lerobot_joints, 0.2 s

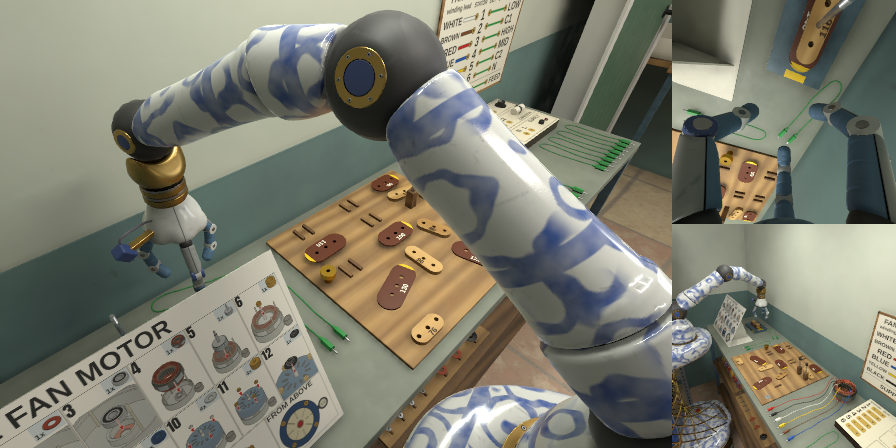R joints 11 53 23 67 -19 63 31, 647 18 157, 0 3 -100, 94 -34 0, 65, tips 0 -41 147, 35 20 147, -35 20 147. Torso joints 584. Base. Camera 201 230 632, 43 -62 -65, -82 -58 0
{"j1.pos": 11.3, "j2.pos": 52.7, "j3.pos": 23.1, "j4.pos": 67.3, "j5.pos": -18.7, "j6.pos": 63.1, "j7.pos": 31.5, "grip.pos": 46, "thumb_x.pos": 0.0, "thumb_y.pos": -40.6, "thumb_z.pos": 146.8, "index_x.pos": 34.9, "index_y.pos": 20.3, "index_z.pos": 146.5, "middle_x.pos": -35.3, "middle_y.pos": 20.5, "middle_z.pos": 146.8, "t1.pos": 583.9, "forward.pos": 0.0, "left.pos": 0.0, "turn_left.pos": 0.0}

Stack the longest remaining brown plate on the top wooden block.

{"j1.pos": 16.1, "j2.pos": 48.7, "j3.pos": 20.4, "j4.pos": 74.3, "j5.pos": -16.0, "j6.pos": 59.9, "j7.pos": 36.7, "grip.pos": 46, "thumb_x.pos": 0.0, "thumb_y.pos": -40.7, "thumb_z.pos": 146.8, "index_x.pos": 34.2, "index_y.pos": 20.0, "index_z.pos": 146.5, "middle_x.pos": -35.4, "middle_y.pos": 20.2, "middle_z.pos": 147.0, "t1.pos": 583.8, "forward.pos": 0.0, "left.pos": 0.0, "turn_left.pos": 0.0}
